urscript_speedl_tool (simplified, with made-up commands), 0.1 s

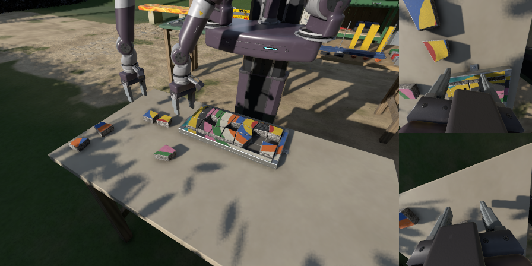R -294 452 810, 0 100 0, 63 0 78, 67. L -68 453 702, 0 100 0, 77 0 64, 67. Base. Camera 1322, -1 64 76, 100 1 0

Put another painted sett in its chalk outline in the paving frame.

right: speedl(in_tool([0.000, 0.000, 0.000, 0.00, 0.00, 0.00]), a=5)
right: rq_move(74)
left: speedl(in_tool([0.006, -0.005, 0.007, 0.00, 0.03, -0.14]), a=5)
left: rq_move(73)
set_base([0.000, 0.000, 0.00])
